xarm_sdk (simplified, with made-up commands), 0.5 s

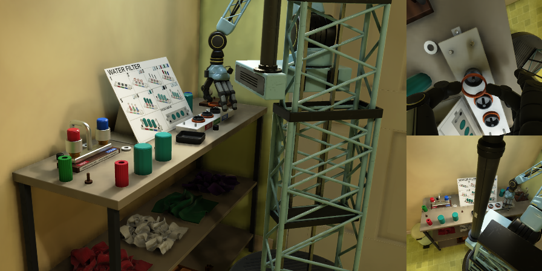R 530 196 927, -2 0 -100, -91 -42 2, 47, tips 0 -37 159, 30 95 176, 0 34 161, -30 95 176. Camera -1373 762 1400, 92 -25 -30, -25 -97 3
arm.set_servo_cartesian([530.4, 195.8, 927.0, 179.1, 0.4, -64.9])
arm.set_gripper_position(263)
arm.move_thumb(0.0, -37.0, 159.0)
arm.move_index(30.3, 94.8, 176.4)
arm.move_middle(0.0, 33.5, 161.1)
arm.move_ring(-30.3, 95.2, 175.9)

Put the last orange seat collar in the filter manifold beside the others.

arm.set_servo_cartesian([532.0, 194.1, 921.8, 179.5, 0.1, -64.9])
arm.set_gripper_position(179)
arm.move_thumb(0.0, -30.5, 156.4)
arm.move_index(30.3, 94.7, 176.5)
arm.move_middle(0.0, 23.9, 157.5)
arm.move_ring(-30.3, 95.3, 175.9)
